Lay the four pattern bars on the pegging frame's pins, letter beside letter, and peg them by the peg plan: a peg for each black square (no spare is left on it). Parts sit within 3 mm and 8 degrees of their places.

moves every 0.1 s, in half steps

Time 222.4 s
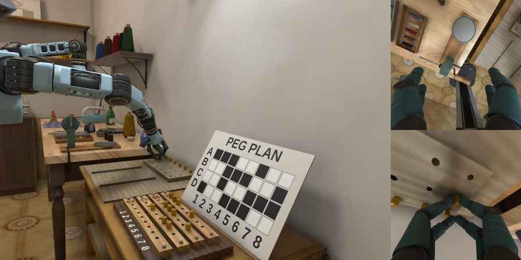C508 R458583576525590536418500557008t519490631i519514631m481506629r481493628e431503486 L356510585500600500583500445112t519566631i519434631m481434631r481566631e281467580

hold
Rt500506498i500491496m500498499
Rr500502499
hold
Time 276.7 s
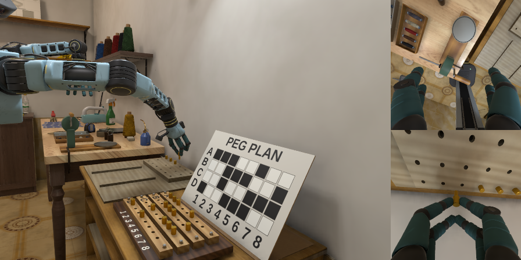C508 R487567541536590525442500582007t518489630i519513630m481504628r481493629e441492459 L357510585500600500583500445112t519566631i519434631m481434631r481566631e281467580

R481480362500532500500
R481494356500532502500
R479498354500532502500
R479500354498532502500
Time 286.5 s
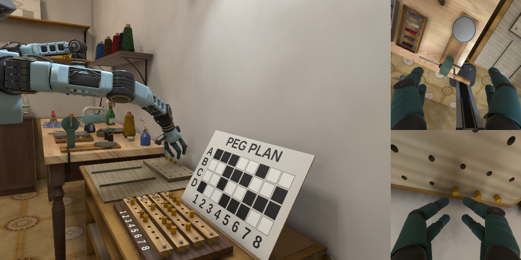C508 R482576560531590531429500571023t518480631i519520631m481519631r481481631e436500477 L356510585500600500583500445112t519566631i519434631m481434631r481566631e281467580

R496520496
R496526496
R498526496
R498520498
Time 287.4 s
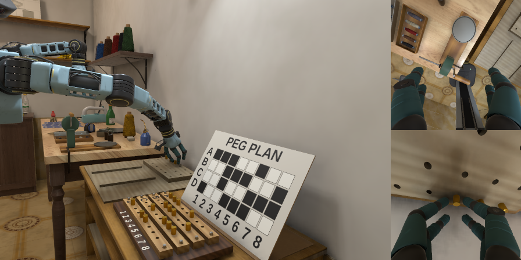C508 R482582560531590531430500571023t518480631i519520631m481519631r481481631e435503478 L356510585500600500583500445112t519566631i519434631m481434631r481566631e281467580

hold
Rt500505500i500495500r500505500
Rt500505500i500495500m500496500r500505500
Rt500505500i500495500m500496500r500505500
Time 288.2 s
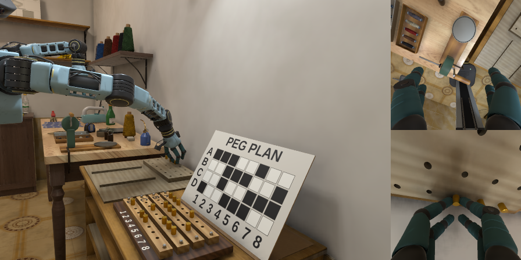C508 R482582560531590531429500571009t518488631i519514632m481511631r481490631e435503478 L356510585500600500583500445112t519566631i519434631m481434631r481566631e281467580

Rt500511495i500482492m500486493r500515493
Rt500512495i500481491m500488494r500512494
Rr500511494
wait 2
R498488500
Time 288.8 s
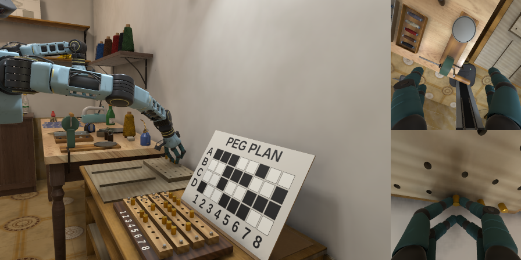C508 R482582560531590531429500571007t518489631i519512631m481506628r481495628e435503478 L356510585500600500583500445112t519566631i519434631m481434631r481566631e281467580

R496474498
R496456498
R496442494500502500500
R497428474500510500500
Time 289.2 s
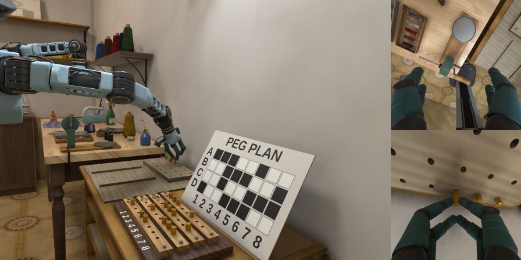C508 R481577560531590531430500571007t518489631i519512631m481506628r481495628e436500476 L356510585500600500583500445112t519566631i519434631m481434631r481566631e281467580

R497422446500518500500
R494434412500524500500
R494456384500528500500
R491478368500530500500e514478388
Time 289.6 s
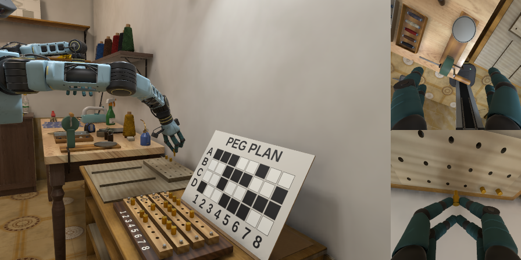C508 R481566548535590527438500579007t518489631i519512631m481506628r481495628e440494463 L356510585500600500583500445112t519566631i519434631m481434631r481566631e281467580

R493492362500530502500e506488386
R491498360498530502500
R491500358498532502500
R491500358498532502500
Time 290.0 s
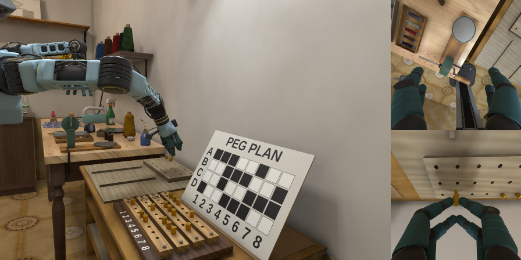C508 R480565525539590521453500588007t518489631i519512631m481506628r481495628e440492443 L357510585500600500583500445112t519566631i519434631m481434631r481566631e281467580

R491500358498532500500
R491500358498530500500
R491500358498530500500
R493500358498532502500
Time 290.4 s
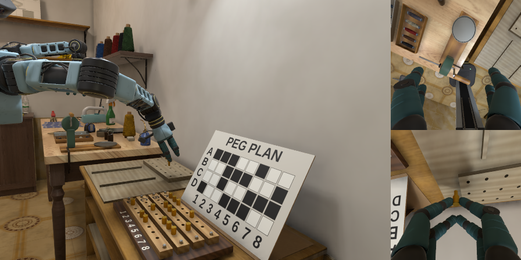C508 R480565502542590514468500595007t518489631i519512631m481506628r481495628e435496423 L357510585500600500583500445112t519566631i519434631m481434631r481566631e281467580

R493500360500532502500
R493500360500532500500e432528407
R491500358498532500500e426530414
R491500358498532500500
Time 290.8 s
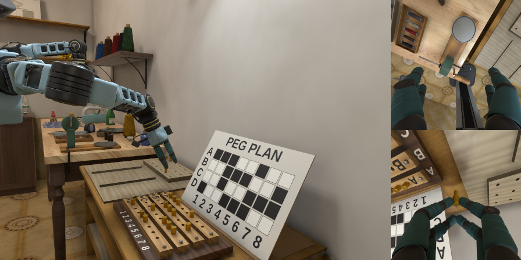C508 R479565479544590507486499599007t518489631i519512631m481506628r481495628e424500406 L357510585500600500583500445112t519566631i519434631m481434631r481566631e281467580

R491502358498530502500
R493500358498530500500
R493500358498532500500e415512442
R493498358498532500500e415512450
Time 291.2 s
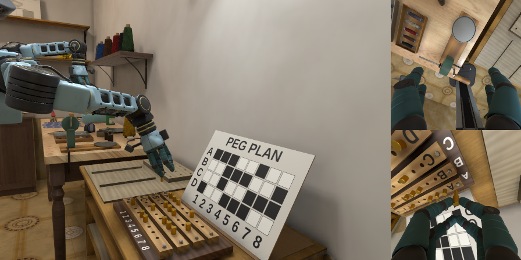C508 R478565456544590499503499600007t518489631i519512631m481506628r481495628e409503395 L357510585500600500583500445112t519566631i519434631m481434631r481566631e281467580

R491500360498532500500e417512458
R491500360498530500500e421508466
R491500360498530500500
R493498360500532500500
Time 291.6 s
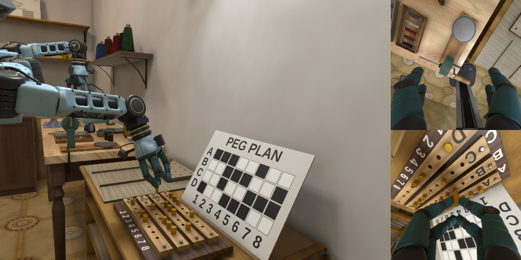C508 R477565432543590492520500598007t518489631i519512631m481506628r481495628e396505388 L357510585500600500583500445112t519566631i519434631m481434631r481566631e281467580

R493500360498532500500
R493506370498530500500e450502487
R494516386498526500500
R494524418500520500500
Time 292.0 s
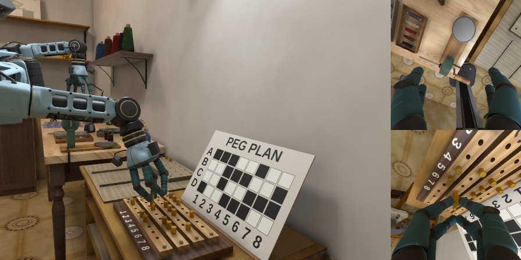C508 R476566410540590484537500593007t518489631i519512631m481506628r481495628e386505385 L356510585500600500583500445112t519566631i519434631m481434631r481566631e281467580

R495528452
R496526478
R498522492498502498500
R498514498
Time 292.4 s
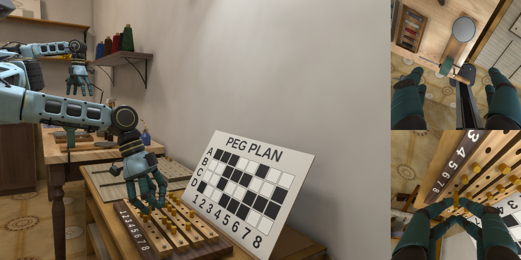C508 R476571404540590482541500591007t518489631i519512631m481506628r481495628e385506385 L357510585500600500583500445112t519566631i519434631m481434631r481566631e281467580

hold
R498502500
hold
hold
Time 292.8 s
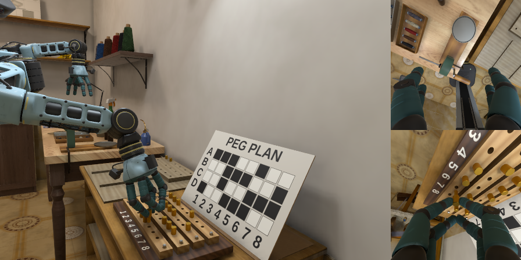C508 R476572404540590481542500591007t518489631i519512631m481506628r481495628e385506385 L357510585500600500583500445112t519566631i519434631m481434631r481566631e281467580

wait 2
R498500500
R498504500
R498508502
R498510502
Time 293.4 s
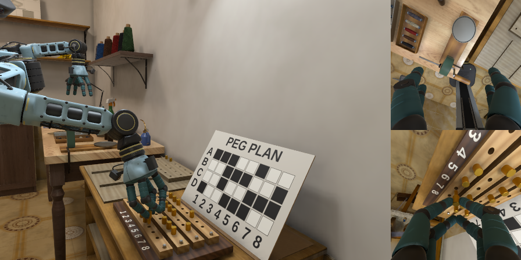C508 R476573404540590482542500591007t518489631i519512631m481506628r481495628e385506385 L357510585500600500583500445112t519566631i519434631m481434631r481566631e281467580

R496512500
R496512500
R496512498
R498512500
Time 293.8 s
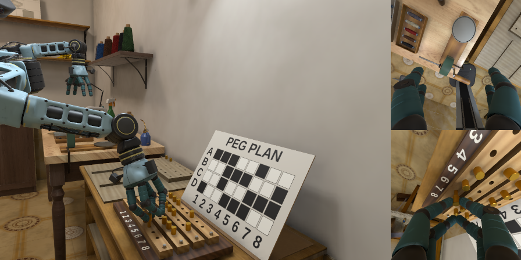C508 R476576404540590481542500591007t518489631i519512631m481506628r481495628e386507386 L357510585500600500583500445112t519566631i519434631m481434631r481566631e281467580

R498512500
R498512500
R498512498
R498512498
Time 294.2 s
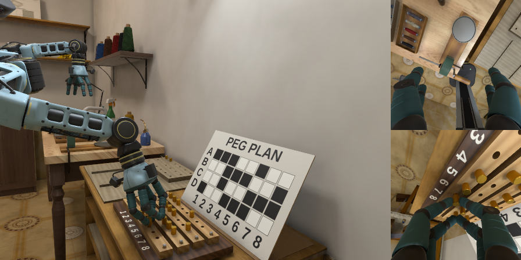C508 R476578404540590482542500591007t518489631i519512631m481506628r481495628e386507386 L357510585500600500583500445112t519566631i519434631m481434631r481566631e281467580

R498510498t500506498i500490496m500494497r500506497
Rt499500500i500499500m500501500r500501500
Rt500498500i500502500m500502500r500498500
Rt500496500i500504500m500504500r500496500
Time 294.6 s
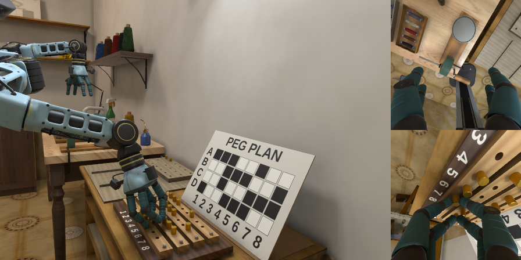C508 R476579404540590482542500591011t518487631i519514631m481509629r481494629e387507386 L357510585500600500583500445112t519566631i519434631m481434631r481566631e281467580

Rt501493500i500507500m500507501r500491501
Rt500493500m500508502r500490502
Rt500496500i500503500m500508502r500491502
Rr500493501
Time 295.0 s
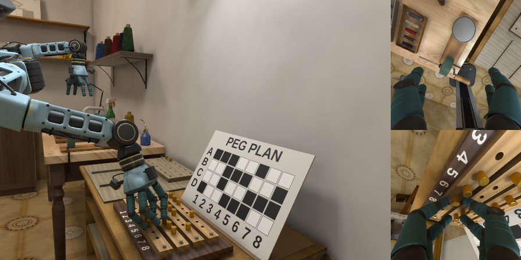C508 R476579404540590482542500591023t518480631i519520631m481517630r481484630e387507386 L357510585500600500583500445112t519566631i519434631m481434631r481566631e281467580

R496498500m500504501r500496501
hold
hold
Rr500499500
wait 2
R498480500
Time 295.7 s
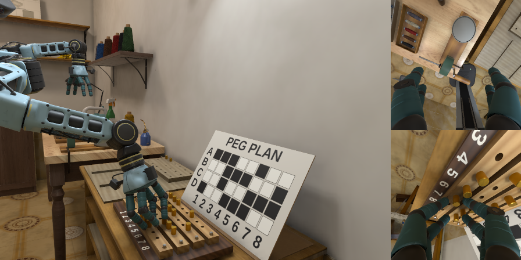C508 R476579404540590482542500591023t518480631i519520631m481519631r481481631e386507386 L357510585500600500583500445112t519566631i519434631m481434631r481566631e281467580

R498460500502500502500t500494500i500506500m500506500r500494500e496494498
R494430502504500510500t500482500i500518500m500518500r500482500e500486498
R488408504510502520500t500472500i500528500m500529500r500472500e506478498
R474396511515500532500m500524500r500476500e510472498
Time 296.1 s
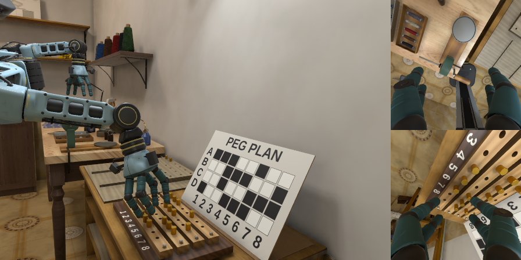C508 R475568405534593484542500591063t518459632i519538632m481538632r481462632e386505385 L357510585500600500583500445112t519566631i519434631m481434631r481566631e281467580

R460396517519500538500e514476500
R447404525519500542500
R439416527519500542500
R445434525517500536500
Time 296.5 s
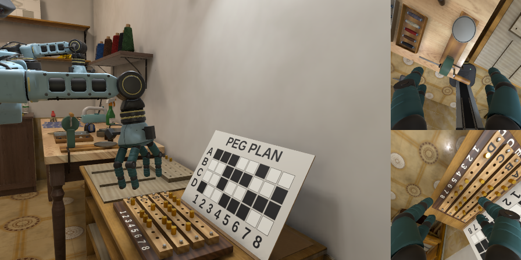C508 R466553409513599494542500591080t518452631i519548631m481548631r481452631e387501385 L357510585500600500583500445112t519566631i519434631m481434631r481566631e281467580

R454450521513498528500
R468466515508500520500
R476478510506500514500
R484488504504500510500
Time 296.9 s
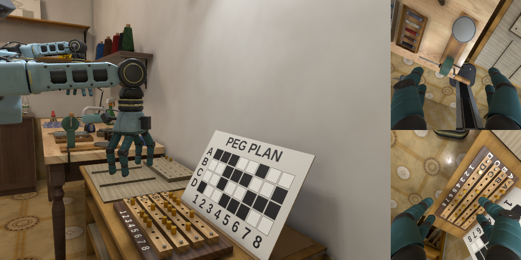C508 R461547411502600499542500591080t518452631i519548631m481548631r481452631e389499385 L357510585500600500583500445112t519566631i519434631m481434631r481566631e281467580

R490492502
hold
hold
hold
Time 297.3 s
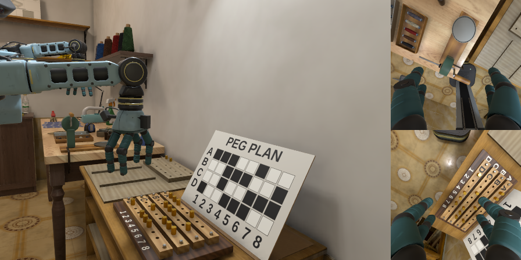C508 R460547411500600500542500591080t518452631i519548631m481548631r481452631e389499385 L357510585500600500583500445112t519566631i519434631m481434631r481566631e281467580

hold
hold
hold
hold
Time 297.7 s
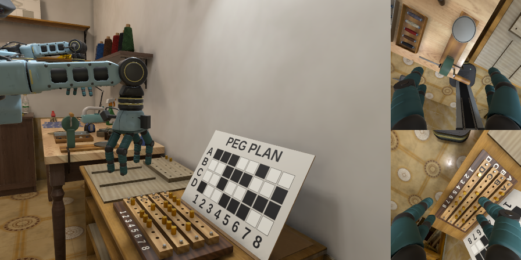C508 R460547411500600500542500591080t518452631i519548631m481548631r481452631e389499385 L357510585500600500583500445112t519566631i519434631m481434631r481566631e281467580

hold
hold
hold
hold
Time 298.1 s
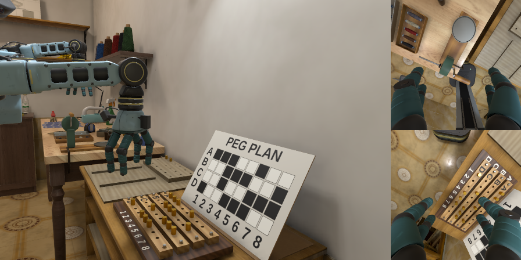C508 R460547411500600500542500591080t518452631i519548631m481548631r481452631e389499385 L357510585500600500583500445112t519566631i519434631m481434631r481566631e281467580

done
